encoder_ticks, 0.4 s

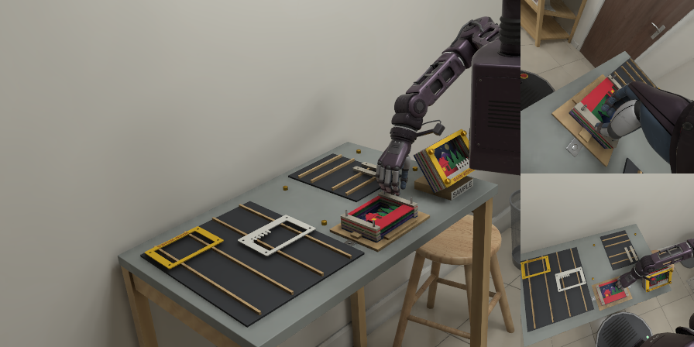R joints 87 65 -120 127 86 -31 -26, 334 -131 75, -2 0 -100, 15 99 -1, 22, tips 13 22 105, 18 56 105, 4 57 106, -11 57 103, -24 59 92. Torso joints 684. Base. Camera -202 1264 834, 51 -75 -42, -85 -51 -11
3040,2786,680,3492,3029,1696,1747,22,13,22,105,18,56,105,4,57,106,-11,57,103,-24,59,92,684,0,0,2048

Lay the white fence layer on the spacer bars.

3027,2755,698,3476,2960,1714,1873,31,13,17,105,18,61,105,4,62,106,-11,62,102,-23,64,92,684,0,0,2048
